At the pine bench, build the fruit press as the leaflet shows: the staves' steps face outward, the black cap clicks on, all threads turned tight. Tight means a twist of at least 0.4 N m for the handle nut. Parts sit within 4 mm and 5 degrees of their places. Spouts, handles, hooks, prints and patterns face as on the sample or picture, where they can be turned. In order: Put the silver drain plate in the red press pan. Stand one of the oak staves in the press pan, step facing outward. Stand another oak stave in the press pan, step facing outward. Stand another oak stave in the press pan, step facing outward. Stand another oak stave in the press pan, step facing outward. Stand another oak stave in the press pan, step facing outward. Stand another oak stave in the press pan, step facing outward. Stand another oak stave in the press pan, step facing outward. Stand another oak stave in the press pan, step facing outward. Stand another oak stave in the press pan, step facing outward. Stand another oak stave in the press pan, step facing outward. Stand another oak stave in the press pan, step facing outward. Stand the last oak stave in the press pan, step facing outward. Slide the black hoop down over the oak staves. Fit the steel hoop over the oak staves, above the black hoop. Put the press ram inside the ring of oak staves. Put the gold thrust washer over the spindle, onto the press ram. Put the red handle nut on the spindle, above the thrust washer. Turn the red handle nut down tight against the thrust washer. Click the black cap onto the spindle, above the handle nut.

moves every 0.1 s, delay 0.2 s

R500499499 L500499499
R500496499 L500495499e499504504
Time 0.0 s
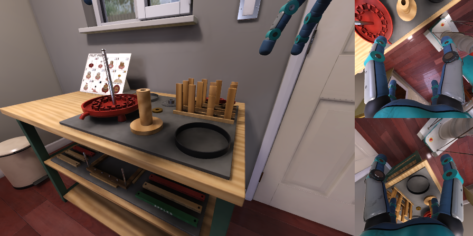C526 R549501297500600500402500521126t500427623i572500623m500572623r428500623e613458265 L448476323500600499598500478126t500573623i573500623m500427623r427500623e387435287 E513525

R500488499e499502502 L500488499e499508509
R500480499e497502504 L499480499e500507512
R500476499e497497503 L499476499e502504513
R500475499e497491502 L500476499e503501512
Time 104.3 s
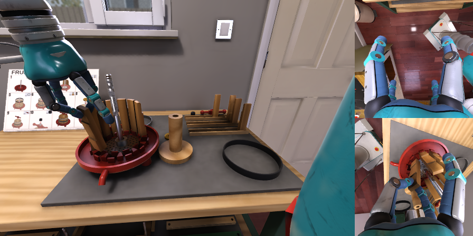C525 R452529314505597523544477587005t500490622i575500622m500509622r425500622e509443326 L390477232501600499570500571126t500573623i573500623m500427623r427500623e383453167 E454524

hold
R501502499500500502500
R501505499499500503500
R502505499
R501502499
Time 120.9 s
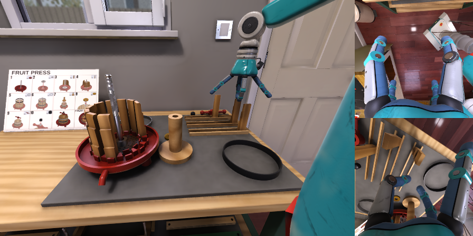C525 R559536368500600499483499401021t500483623i596500609m500517623r404500609e608453323 L390477232501600499570500571126t500573623i573500623m500427623r427500623e382453167 E454524

R508518501
R502515500
R500507500
hold
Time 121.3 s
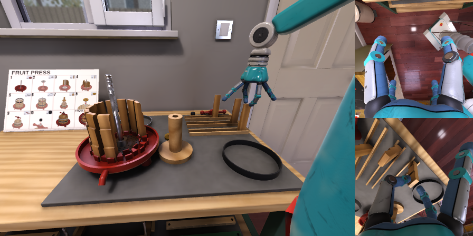C525 R568542370500600500507500400021t500483623i596500609m500517623r404500609e609453321 L390477232501600500570500571126t500573623i573500623m500427623r427500623e382453167 E454524

hold
Rt500503500m500496500
Rt500504500m500495500
hold
Rt500504500m500495500
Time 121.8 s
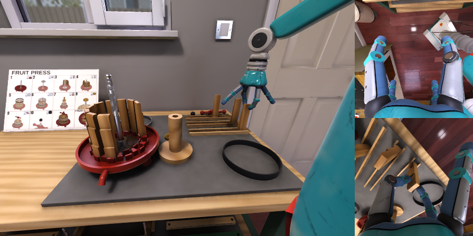C525 R568544370500600500507500400020t500483623i596500609m500517623r404500609e608454322 L390477232501600500570500571126t500573623i573500623m500427623r427500623e382453167 E454524

Rt500504500m500495500
Rt500504500m500495500
Rt500500499m500498499
Rt500508495i499500501m500487492r502500502
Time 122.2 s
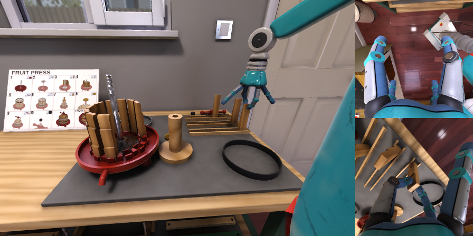C525 R568544370500600500507500400010t500488623i596500609m500512624r404500609e608454322 L390477232501600500570500571126t500573623i573500623m500427623r427500623e382453167 E454524

Rt500516490i497500503m500476483r505500504
Rt500521486i494500505m500471477
R500496499i493500505m500472478r505500504
R500485499i494500505r505500504
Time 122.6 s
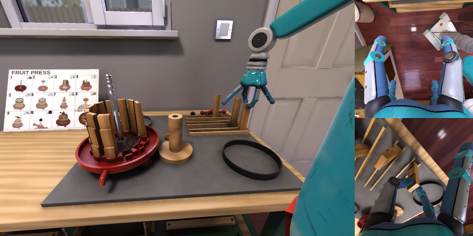C525 R568544370500600500507500400006t500490622i595500610m500509622r406500611e608454322 L390477232501600499570500571126t500573623i573500623m500427623r427500623e382453167 E454524

R499473499500501500500t500519487i495500504r505500504
R489471499500506501500i494500504r506500504
R477476499500512502500i496500503r506500504
R465483500500522503500r506500504
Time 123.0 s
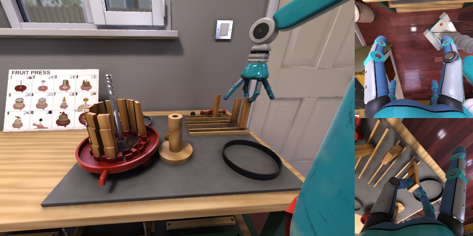C525 R567537370500600500505500400005t500490622i588500615m500509622r412500615e610452320 L390477232501600499570500571126t500573623i573500623m500427623r427500623e382453167 E454524

R457488501500531503500i498500501r506500503
R449489500499535504500i499500500r505500503
R444489500499536504500
R443490500498536505500i498500501r504500502e471502523
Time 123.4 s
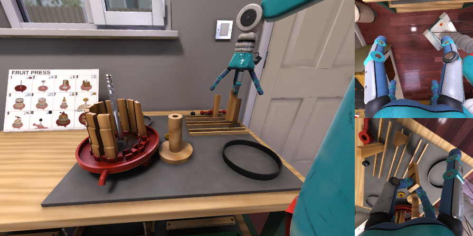C525 R551530370496600501469500405005t500490622i584500618m500509622r419500619e606453324 L390477232501600500570500571126t500573623i573500623m500427623r427500623e382453167 E454524

R443490499498536505500i495500503r502500501
R444488496498537505500
R448490491497537505500r501500500
R453490484497536506500
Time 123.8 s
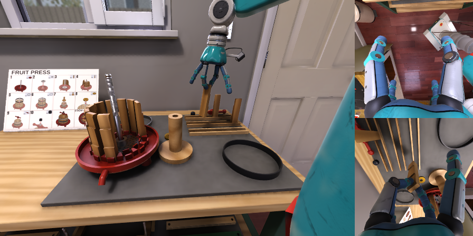C525 R525526370490599503424494435005t500490622i581500620m500509622r422500621e594454334 L390477232501600500570500571126t500573623i573500623m500427623r427500623e382453167 E454524

R458490475497535507500
R463490464496536507500r502500501
R467490457496536507500
R470490453495536507500e484491503
